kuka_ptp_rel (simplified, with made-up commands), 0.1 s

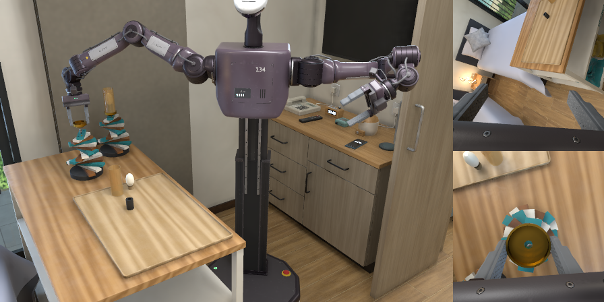R joints 34 123 -103 63 -26 62 -148, 29 -769 264, 22 12 -97, 50 -87 0, 58. L joints 92 100 -69 107 -77 60 158, 387 331 473, 20 -84 -50, -55 33 -77, 110. Torso joints 866. Base. Camera 1786 101 951, -91 -11 -41, -12 99 0

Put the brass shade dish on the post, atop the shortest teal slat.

R: PTP_REL {A1 1.04, A2 -0.91, A3 -1.33, A4 -0.98, A5 0.54, A6 -0.04, A7 0.03}
R: GRIP(49.3)
